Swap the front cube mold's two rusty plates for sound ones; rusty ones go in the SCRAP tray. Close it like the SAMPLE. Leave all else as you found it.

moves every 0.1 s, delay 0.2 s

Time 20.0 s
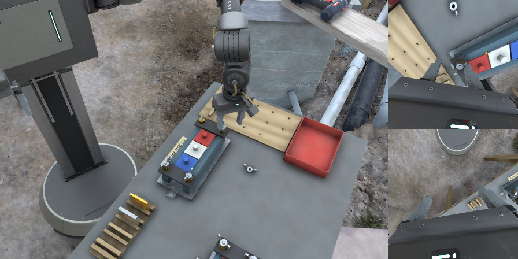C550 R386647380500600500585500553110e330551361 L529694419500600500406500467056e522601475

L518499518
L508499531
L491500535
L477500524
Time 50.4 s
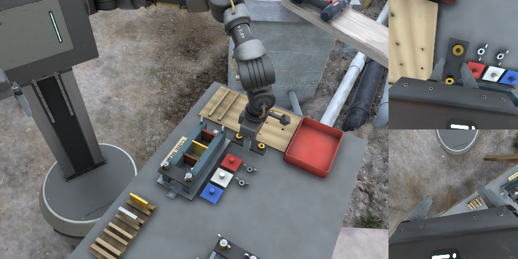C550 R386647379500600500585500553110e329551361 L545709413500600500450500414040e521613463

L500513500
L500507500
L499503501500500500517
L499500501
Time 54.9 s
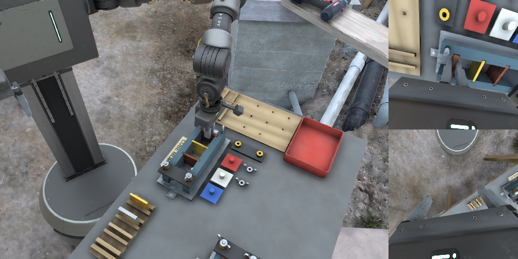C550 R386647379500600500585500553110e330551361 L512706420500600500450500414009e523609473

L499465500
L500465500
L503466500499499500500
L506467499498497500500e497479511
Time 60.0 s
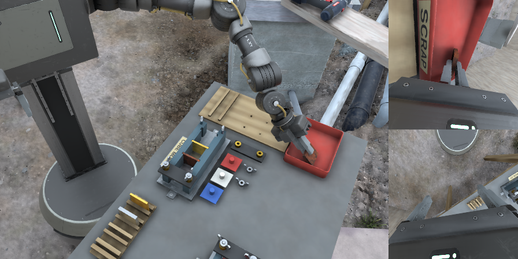C550 R386647379500600500585500553110e330551361 L593711406564567462558426466010e525631482

L500500501
L498499502
L495497503
L493494504
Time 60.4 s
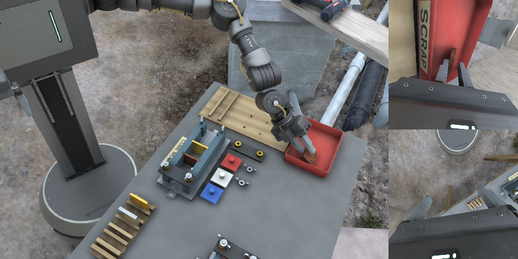C550 R386647379500600500585500553110e330551361 L592711406564567462558426467024e525631482

L492493505
L492494504
L493496504
L496498503
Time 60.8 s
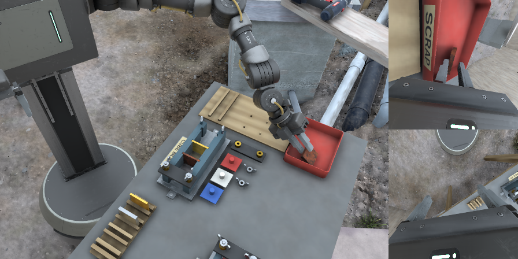C550 R386647379500600500585500553110e330551361 L591709407564567462558426467024e525630485

hold
hold
hold
L499494499501501500500
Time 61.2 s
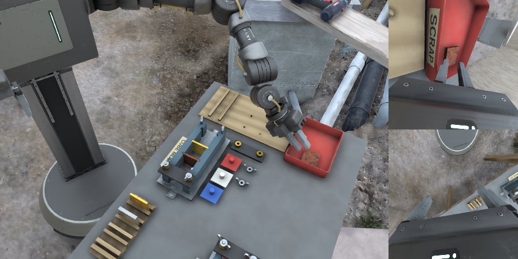C550 R386647379500600500585500553110e330551361 L588708409564567462558426467023e526629487

L496487498501502500500e501490502
L487480494502504500500e501485503
L477478490504507501507
L468480485506510502500
L462485481508512502500
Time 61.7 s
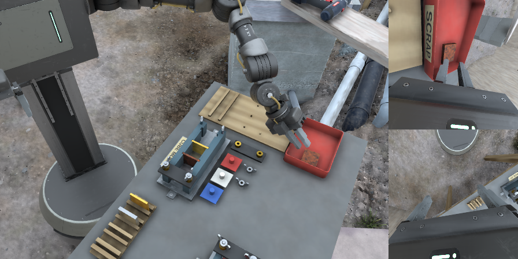C550 R386647379500600500585500553110e330551361 L587705408563567462557426465023e526626488

L455490478509514502500
L450491476510516503500e498485484
L447492475510517503500e498483478
L445492475511517503500
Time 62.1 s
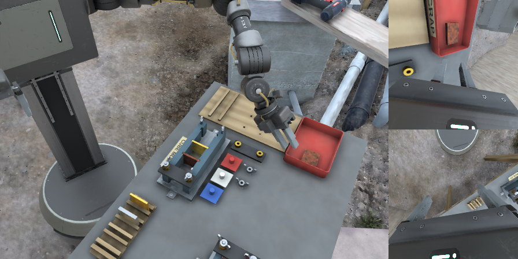C550 R386647379500600500585500553110e330551361 L572697401555573459552432448030e526620486

L444492475511517503500
L445492475511517503500
L446493476511517503500
L446493476511517503500e489484465
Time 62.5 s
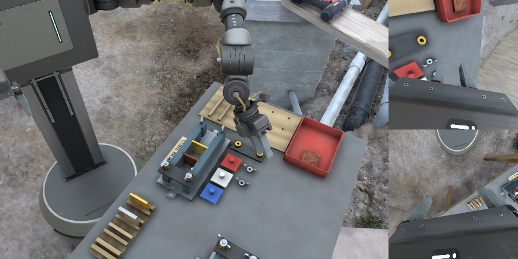C550 R386647379500600500585500553110e330551361 L550694391542580458539442428030e525614477

L446491476510517503500e486481461
L446491476510517503500e484483461
L446491476511518503500
L446493477511518503500
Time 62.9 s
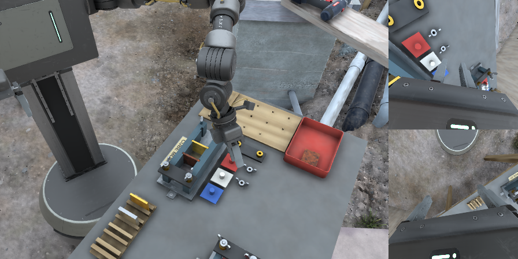C550 R386647379500600500585500553110e330551361 L529691381530588462523455414030e520608463

L447492477511517503500
L447492478510516503500
L449492478510516503500
L452494479509515502500e470489463
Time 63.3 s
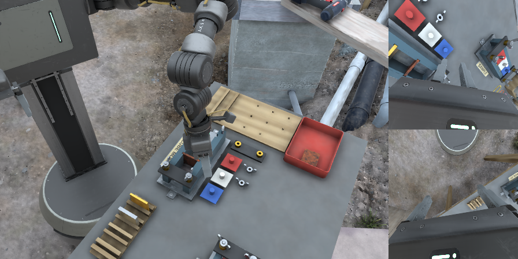C550 R386647379500600500585500553110e330551361 L507687372518594470502469405030e512603448

L456497481509514502500
L458498483508514502500
L461500484508513502500
L463501484507512502500
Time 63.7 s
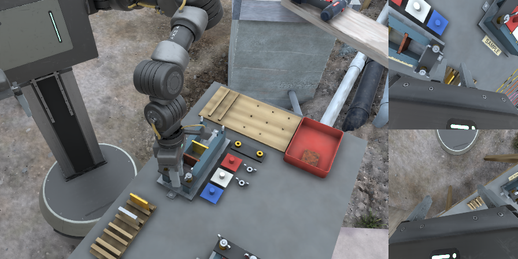C550 R386647379500600500585500553110e330551361 L488685364510597480482482403030e501599432

L465504485507511502500
L466506486506511502500
L469510487506510502500
L472513488505509501500
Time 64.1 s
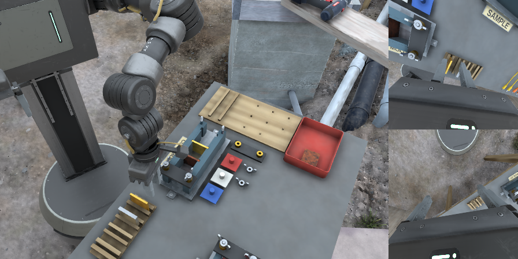C550 R386647379500600500585500553110e330551361 L472685357504599489466491406030e488599421

L476517490505508501500
L480519492504507501500
L485522494503505501500
L489524495502503501500
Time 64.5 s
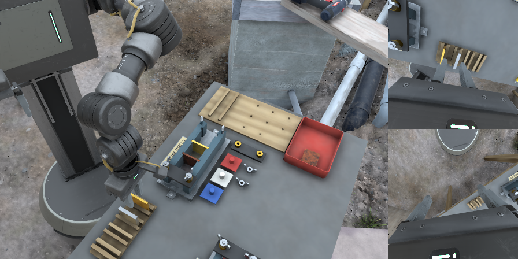C550 R386647379500600500585500553110e330551361 L461690352501600496455497411030e476603412

L494522497501502500500
L498517499
L500510500
hold
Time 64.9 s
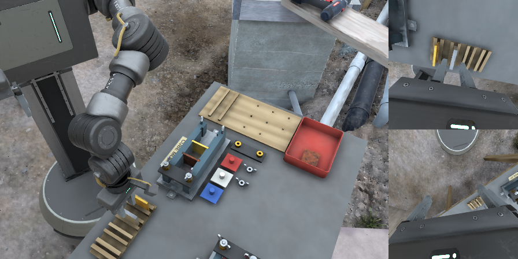C550 R386647379500600500585500553110e330551361 L456699350500600500450500414030e469610407

hold
hold
hold
L500503501
L499506502
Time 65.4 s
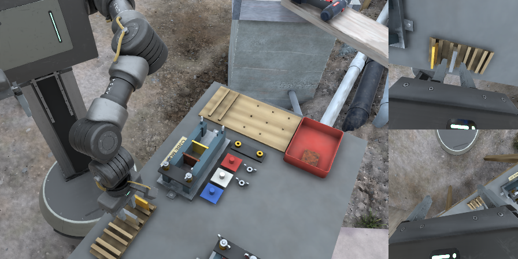C550 R386647379500600500585500553110e330551361 L456702350500600500450500414030e469612407

L499512502
L499516501
L500515501
L500510500
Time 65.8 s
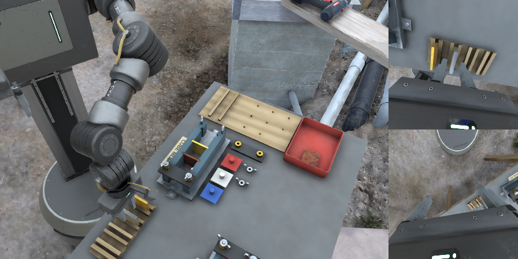C550 R386647379500600500585500553110e330551361 L455705351500600500450500414030e469613407

L500505500
hold
hold
L500500501500500500470
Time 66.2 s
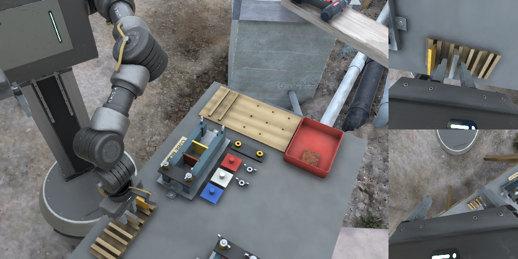C550 R386647379500600500585500553110e330551361 L455709351500600500450500414030e469616406

hold
hold
hold
hold
hold
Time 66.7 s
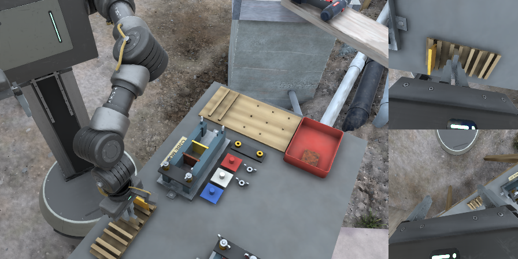C550 R386647379500600500585500553110e330551361 L455709351500600500450500414010e469616406

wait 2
L500493500
L500486500
L501474501e503479503
L503467504e505474505
L506461507e511472509
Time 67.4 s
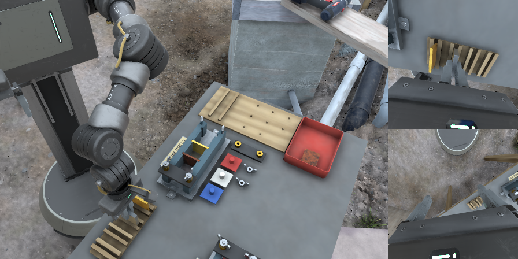C550 R386647379500600500585500553110e330551361 L455706351500600500450500414009e469615407

L509463512e515473512
L514466517
L518469522
L522475528e530477525
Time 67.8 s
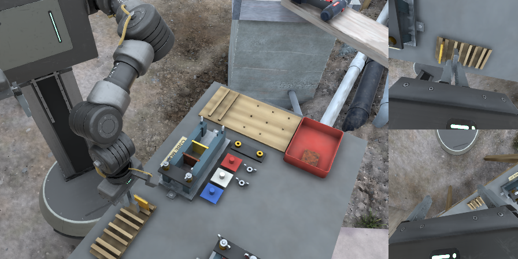C550 R386647379500600500585500553110e330551361 L458692354501600500450500414009e473605410

L526479532e530475528
L528485535e531478531
L530489537e533484533
L530494538e534491535
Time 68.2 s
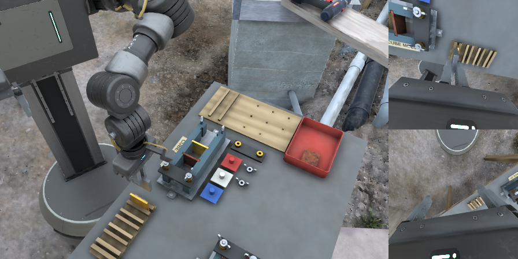C550 R386647379500600500585500553110e330551361 L467682365501600499450500414009e484595419

L532496539e533494537
L534499541e533498539
L535501544e532498542
L535502545e530500543
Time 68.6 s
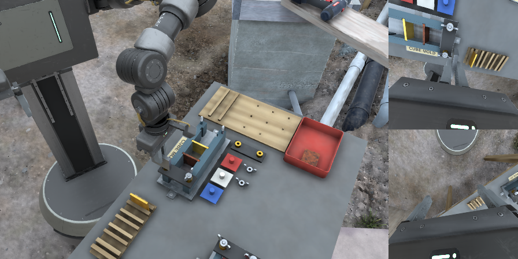C550 R386647379500600500585500553110e330551361 L480680380500600499450500414009e498590433

R500500501 L535502544e527501544
L535503543e525503545
L534504542e521503543
L531504538e518504540
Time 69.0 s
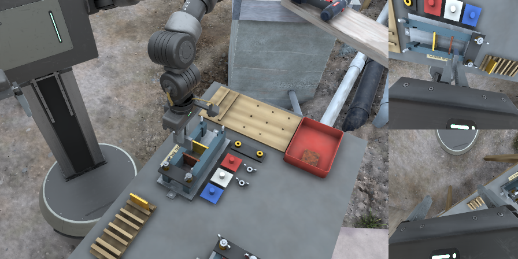C550 R386647379500600500585500553110e330551361 L494681398500600500450500414009e510590450

L527506533e514505535
L523509528
L520511524
L516514520
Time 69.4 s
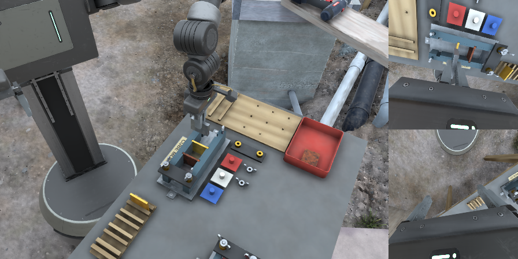C550 R386647379500600500585500553110e330551361 L506684412500600500450500414009e518592467

L512518516
L508518510
L504514505
L501508501
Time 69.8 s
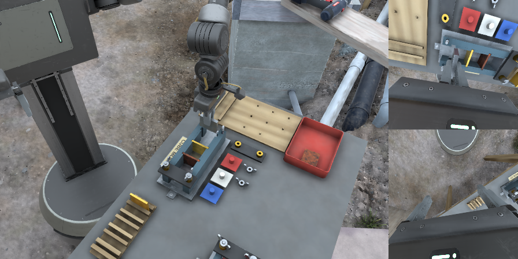C550 R386647379500600500585500553110e330551361 L512690420500600500449500414009e521596475

hold
hold
hold
hold
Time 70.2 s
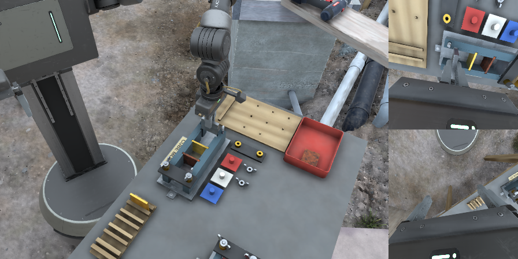C550 R386647379500600500585500553110e330551361 L513693420500600500450500414009e522599475

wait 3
L499501500500500501500
L499502501
L500504501
L500505500
L500506500
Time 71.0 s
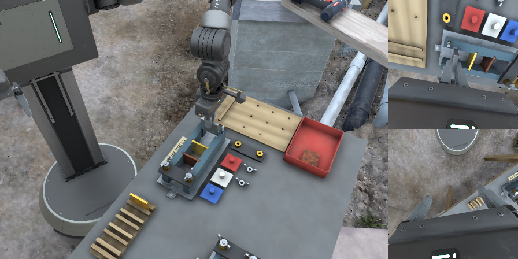C550 R386647379500600500585500553110e330551361 L512694420500600500450500414009e522600475

L500505500
L500505501
L500505500
L500505500
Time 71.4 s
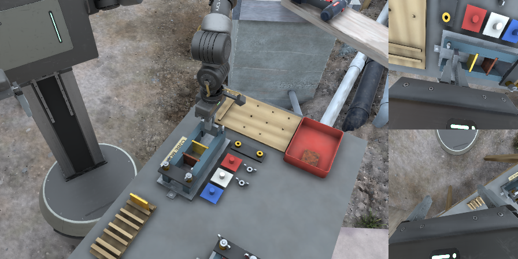C550 R386647379500600500585500553110e330551361 L512696420499600500450500414009e522601475

L500505500
L499505501
L499505500
L500505500
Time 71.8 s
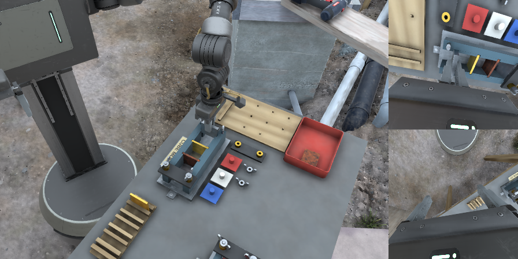C550 R386647379500600500585500553110e330551361 L513699420500600500450500414009e522602474

L500505500
L500505501
L500505501
L500505500
